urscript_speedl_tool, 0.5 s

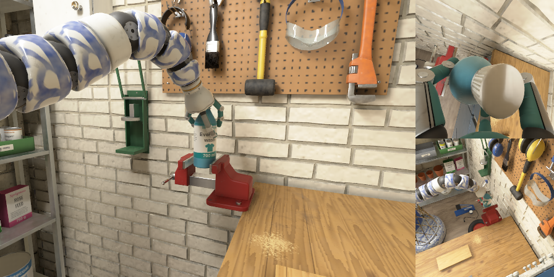R 16 85 709, 38 78 49, 85 -10 -51, 59, tips 0 -58 145, 17 14 144, -28 17 145. Camera 1171, 0 17 99, 100 -2 0

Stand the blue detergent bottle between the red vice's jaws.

speedl(in_tool([-0.033, -0.006, 0.041, 0.00, 0.00, 0.00]), a=5)
rq_move(176)
set_thumb([0.000, 0.000, 0.000])
set_index([0.000, 0.000, 0.000])
set_middle([0.000, 0.000, 0.000])
